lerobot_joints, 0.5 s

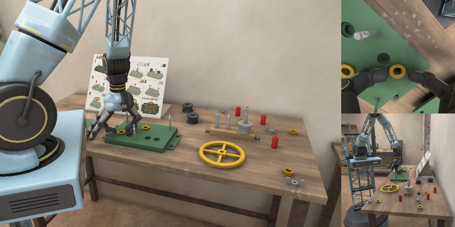R joints -25 34 38 135 -48 25 -81, 288 392 35, -2 2 -100, -100 -8 2, 36, tips 0 -31 158, 30 117 163, 0 28 160, -30 117 164. Torso joints 495. Base. Camera 244 -537 510, 24 88 -40, 96 -27 -1
{"j1.pos": -25.4, "j2.pos": 33.8, "j3.pos": 38.3, "j4.pos": 134.5, "j5.pos": -47.8, "j6.pos": 25.3, "j7.pos": -81.3, "grip.pos": 24, "thumb_x.pos": 0.0, "thumb_y.pos": -30.8, "thumb_z.pos": 158.1, "index_x.pos": 30.3, "index_y.pos": 117.2, "index_z.pos": 163.0, "middle_x.pos": 0.0, "middle_y.pos": 28.3, "middle_z.pos": 160.2, "ring_x.pos": -30.3, "ring_y.pos": 116.8, "ring_z.pos": 163.5, "t1.pos": 495.5, "forward.pos": 0.0, "left.pos": 0.0, "turn_left.pos": 0.0}

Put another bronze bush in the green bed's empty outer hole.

{"j1.pos": -33.4, "j2.pos": 32.0, "j3.pos": 39.8, "j4.pos": 129.2, "j5.pos": -39.0, "j6.pos": 30.0, "j7.pos": -67.7, "grip.pos": 24, "thumb_x.pos": 0.0, "thumb_y.pos": -31.2, "thumb_z.pos": 158.3, "index_x.pos": 30.3, "index_y.pos": 124.7, "index_z.pos": 156.9, "middle_x.pos": 0.0, "middle_y.pos": 28.7, "middle_z.pos": 160.1, "ring_x.pos": -30.3, "ring_y.pos": 124.9, "ring_z.pos": 157.4, "t1.pos": 495.4, "forward.pos": 0.0, "left.pos": 0.0, "turn_left.pos": 0.0}
